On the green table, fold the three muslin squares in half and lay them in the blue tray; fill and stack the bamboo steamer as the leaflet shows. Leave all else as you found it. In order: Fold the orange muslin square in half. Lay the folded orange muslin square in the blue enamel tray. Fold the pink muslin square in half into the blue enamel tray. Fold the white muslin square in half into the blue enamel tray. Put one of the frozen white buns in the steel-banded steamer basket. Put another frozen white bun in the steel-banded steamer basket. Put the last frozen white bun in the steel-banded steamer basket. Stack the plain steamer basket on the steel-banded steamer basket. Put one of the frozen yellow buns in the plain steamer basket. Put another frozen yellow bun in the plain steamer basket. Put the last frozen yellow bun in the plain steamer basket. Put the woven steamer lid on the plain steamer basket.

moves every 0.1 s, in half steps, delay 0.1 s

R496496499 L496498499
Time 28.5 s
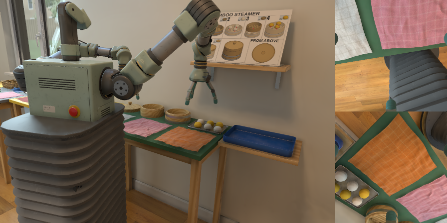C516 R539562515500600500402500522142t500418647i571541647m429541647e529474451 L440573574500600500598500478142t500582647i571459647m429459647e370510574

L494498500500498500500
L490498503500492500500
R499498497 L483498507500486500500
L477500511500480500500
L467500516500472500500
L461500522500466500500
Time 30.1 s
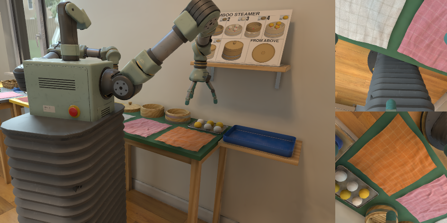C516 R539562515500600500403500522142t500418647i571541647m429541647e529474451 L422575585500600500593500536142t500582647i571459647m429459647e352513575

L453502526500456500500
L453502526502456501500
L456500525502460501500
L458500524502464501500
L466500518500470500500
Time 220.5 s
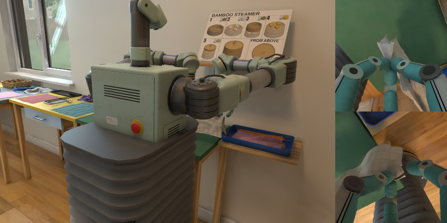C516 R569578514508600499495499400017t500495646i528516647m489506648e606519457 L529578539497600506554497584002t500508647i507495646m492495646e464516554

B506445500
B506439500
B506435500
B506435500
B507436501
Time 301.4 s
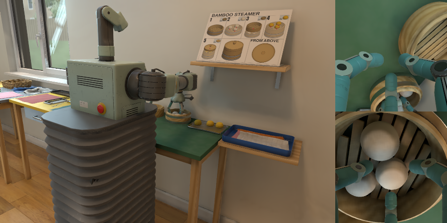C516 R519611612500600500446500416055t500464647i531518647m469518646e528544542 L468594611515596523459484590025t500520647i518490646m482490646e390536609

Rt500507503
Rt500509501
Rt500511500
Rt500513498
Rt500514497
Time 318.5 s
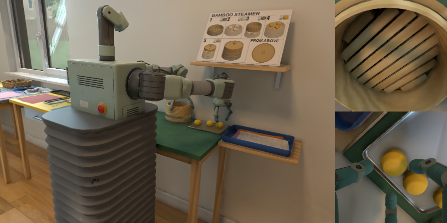C516 R584606583507599508402505518056t500464647i531518647m469518647e565546509 L522599615500600500454500589142t500594638i586451635m420454639e457537586

Lm487493492
Li503498497m493496494
Lt500502498m498498498
hold
Lm499499499
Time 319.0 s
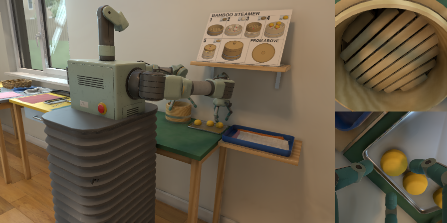C516 R584606583507599508402505518056t500464647i531518647m469518647e565545509 L522599615500600500454500589142t500609627i594446630m405445629e457537586

L492494497
L492492497
L492484497
L495474496
L495462496
L495452496
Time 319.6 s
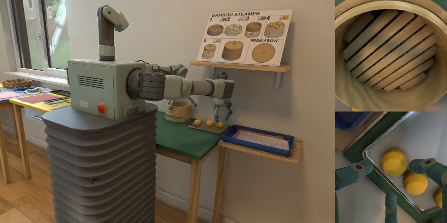C516 R584606583507599508402505518056t500464647i531518647m469518647e565545509 L522598616500600500454500589142t500609627i594446630m404445628e456536587

L495446496
L495450496
L495458496
L494468498
L494478498
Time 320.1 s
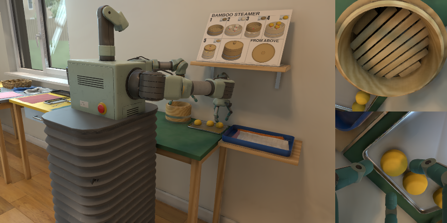C516 R584606583507599508402505518056t500464647i531518647m469518647e565545509 L522589615500600501454500589142t500609627i594446630m404445628e457531586

hold
hold
hold
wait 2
Re492516512
Re490528511
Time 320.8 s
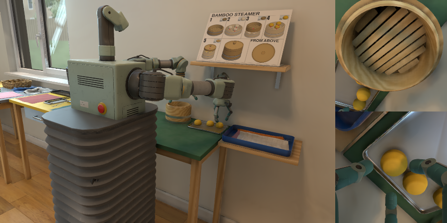C516 R584606583507599508402505518056t500464647i531518647m469518647e565545509 L522587616500600500454500589142t500609627i594446630m404445628e457529585

Re487538513
Re485540512
Re484538516
Re482538517 L493498496
Re481536519
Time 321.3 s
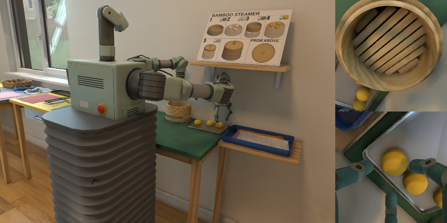C516 R584606583507599508402505518056t500464647i531518647m469518647e564551509 L522587616500600500454500589142t500609627i594446630m404445628e457529585

hold
hold
hold
hold
hold
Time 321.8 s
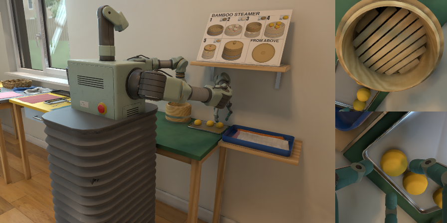C516 R584606583507599508402505518056t500464647i531518647m469518647e562556510 L522587615500600500454500589142t500609627i594446630m404445628e457529586

L484496503t500496503i496502502m503502502
L473498512t500488510i489506508m511507508
L454498524t500488510i489506508m512507508
L438498534t500488509i490506508m511506508
L419498546t500489508i489506508m510505508
L405496554t500490507i489506508m509505508
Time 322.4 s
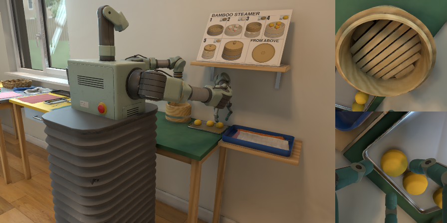C516 R584606583507599508402505518056t500464647i531518647m469518647e562556510 L517587619500600501454500589142t500596638i583452638m416452637e451529590

L395498561t500490506i490506506m510506507
L391498564t500491504i490506503m512507505
R497500497 L389500564t500492502i490506501m512507502
R497502497 L389500564t500494501i489506500m509505501e419508538
R497506497 L389502566t500495500i489506500m511506500e421510532
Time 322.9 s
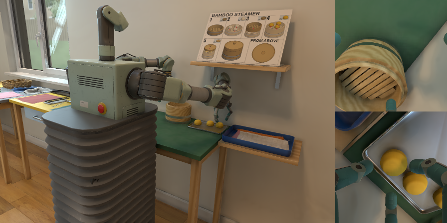C516 R584606583507599508402505518056t500464647i531518647m469518647e562556510 L499587630501600501454500589140t500580646i566462646m433461646e433528601

R497510497 L391504566t500495500i489506500m511506500e427516528
R498514499e493502508 L391508566t500490500i489506500m510506500e431512523
R498516499e495498509 L393512565t500490500i489506500m510506500
R498518499e495498509 L393516565t500490500i489506500m511506500
R499518497e496500507 L394518563t500492500i489506500m511506500
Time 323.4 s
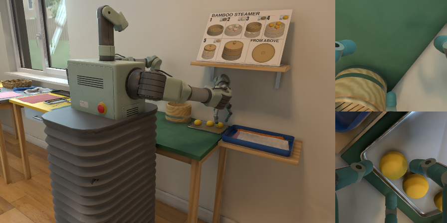C516 R584608583507599508402505518056t500464647i531518647m469518647e562557510 L478588643501600500454500589107t500568647i549471646m448470646e416530606

R497516497e497498509 L393518565t500491500i490506500m510506500
R497516497 L393518565t500491500i490506500m510506500
R499516497 L393518565t500490500i491506500m510506500
R499514497 L393518565t500490500i496503500m505503500
R499514497e495500509 L394518563t500490500i497502500m504503500
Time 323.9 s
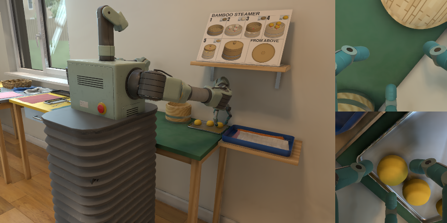C516 R584612583507599508402505518056t500464647i531518647m469518647e562557509 L458592656501600500455500589074t500553647i534480646m464479647e404532608

R499510497e495498509 L396518562t500488500i498501500m503502500
R499508497e497492509 L405516556t500492500i499500500m501500500
R499504497e497492509 L415514549t500496499i493504499m507504499
Re497492509 L432510538t500497500i499500500m502501500
R499500496 L449508527t500495499i495503499m505503499
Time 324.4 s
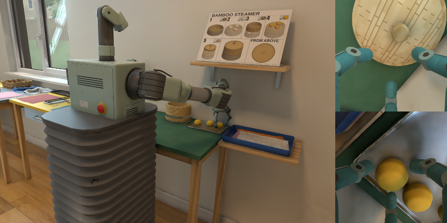C516 R584615583507599508402505518056t500464647i531518647m469518647e563557509 L439596668501600500454500589057t500539647i530482646m469482646e398534609

L470504515t500489498i490506497m511506497
L484500505t500499500i502499500m498499500
Lt500502501
R499498497 Lm493496502
hold
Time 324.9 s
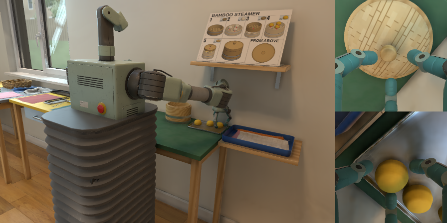C516 R584615583507599508402505518056t500464647i531518647m469518647e563556509 L432597672501600500454500589049t500534646i527484646m472484646e399535609

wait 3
L500498494
L503496492
hold
L503496492
hold
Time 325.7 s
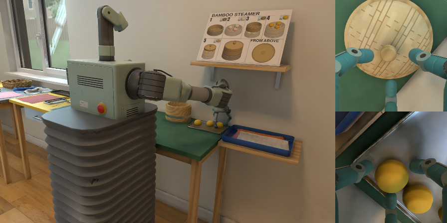C516 R584615583507599508402505518056t500464647i531518647m469518647e563556509 L433597672500600500454500589054t500535647i530483646m470482647e398535609

hold
hold
Rt500505500i495497500m505497500
hold
Rt500505500i495497500 L499498496
Rt500505500i495497500m505497500
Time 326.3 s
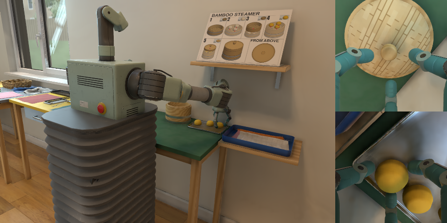C516 R584615583507599508402505518048t500468646i528516647m472516647e563556509 L433597672500600500454500589054t500535647i530483646m470482647e398535609

Rt500505500i495497500
Rt500501500i498499500m501500500
Rt500504499i494497498m505497498
Rt500505498i493496497m506496497
hold
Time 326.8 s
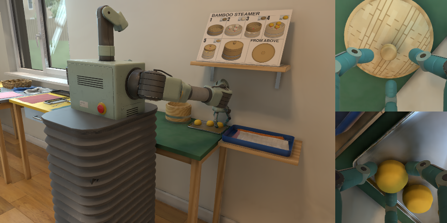C516 R584615583507599508402505518043t500470647i526515647m475515647e563556509 L433597672500600500454500589054t500535647i530483646m470482647e399535609

Rm505497498
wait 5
R499496496
hold
hold
hold
hold
R499488497
R499478497i495495498m506498499
R497462497
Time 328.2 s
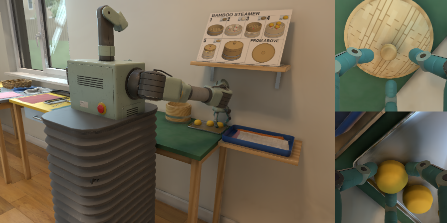C516 R584615583507599508402505518042t500471647i525515647m475514646e563556509 L433597672500600500454500589054t500535647i530483646m470482647e399535609

R491452497499498497500
R472448497499488491500
R452452498499476485500e509472492
R435464499498468480500e510470491
R427476496499464478500
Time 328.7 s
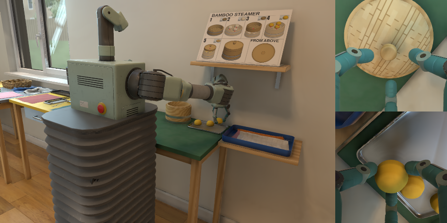C516 R581607583510599508401509514042t500471647i526514647m475515647e565552508 L433597672500600500454500589054t500535647i530483646m470482647e399535609

R423486497500462477500
R421490496500462477500m504497498e501482503
R420490498498460476500e497478509
R420488498498460476500e495470513
R420486498495460477500i493497498
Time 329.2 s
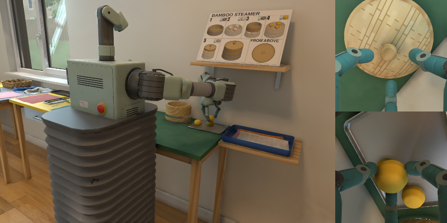C516 R567604583523597512404524489042t500471647i526514647m475515646e566547506 L433597672500600500454500589054t500535647i530483646m470482647e399535609

R422486499493462478500
R423480501490462480500e478454539
R425478502485462482500
R427474503481462483500
R429472503479464482500
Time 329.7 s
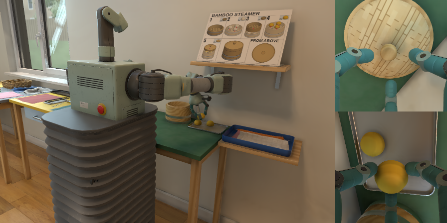C516 R553601583533593515414536464042t500471647i525515647m475515646e564540511 L433597672500600500454500589054t500535647i530483646m470482647e399536609

R429472503479464482500
R430472506479464482500
R432468508478464484500
R432462515475464487500i495495498
R435454524474466491500
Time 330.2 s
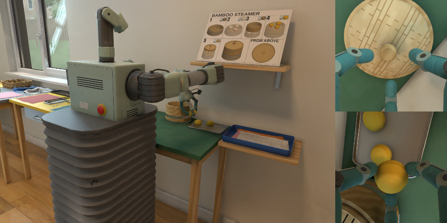C516 R539596585541590511431539439042t500471647i525515647m475514646e555530521 L433597672500600500454500589054t500535647i530483646m470482647e399536609

R440448534472468495500
R445444544473472497500
R451446551474476502500
R462458563478482503500
R473472573485488506500
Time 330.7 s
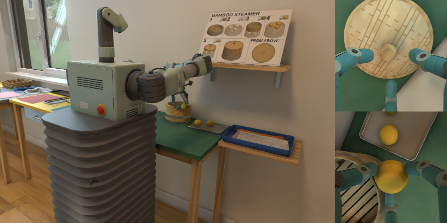C516 R528588591544590503447529420042t500471647i526514647m475515646e542521532 L433597672500600500454500589054t500535647i530483646m470482647e399536609

R483486581491494508500
R490496585495498509500
R496504581499498510500
R499510571499500508500
R503514554501500509500
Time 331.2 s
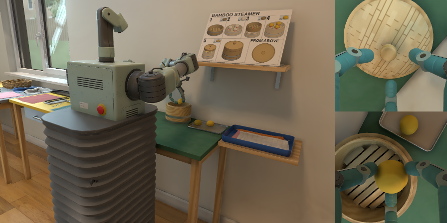C516 R524585607539592498450519416042t500471647i526514647m475515646e525522542 L433597672500600500454500589054t500535647i530483646m470482647e399536609

R505522535502500507500
R506528519503500510500
R506532508502500511500
R503534503506498515500
R502532501507498517500
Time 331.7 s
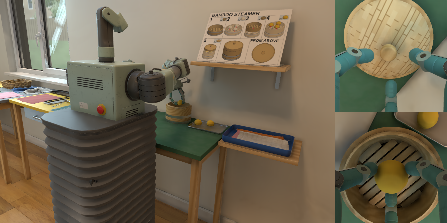C516 R524589615534594498449517416042t500471647i526514647m475515646e517528546 L433597672500600500454500589054t500535647i530483646m470482647e399536609

R500522500
hold
hold
hold
R500498494
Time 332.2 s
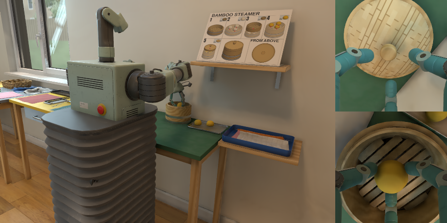C516 R524594616526596501448515416042t500471647i526514647m475515646e520532545 L433597672500600500454500589054t500535647i530483646m470482647e399536609

hold
hold
hold
Re492518504
hold
Ri494496498m504497499e494536504
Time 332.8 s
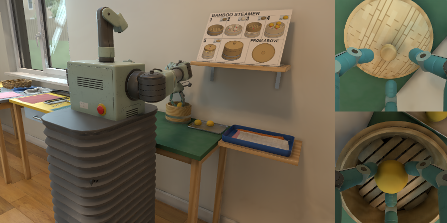C516 R524594616527596501448515416042t500471647i526514647m475515646e520532545 L433597672500600500454500589054t500535647i530483646m470482647e399536609

hold
Re492538506
Re488538504 Le515506501
hold
Re485528506
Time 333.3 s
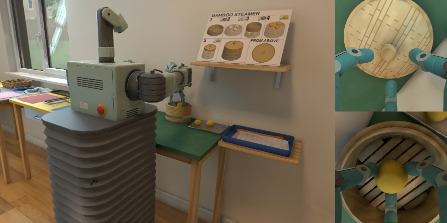C516 R524594616526596501448515416042t500471647i526515647m474514646e521537545 L433597672500600500454500589054t500535647i530483646m470482647e399536609

hold
hold
hold
hold
hold
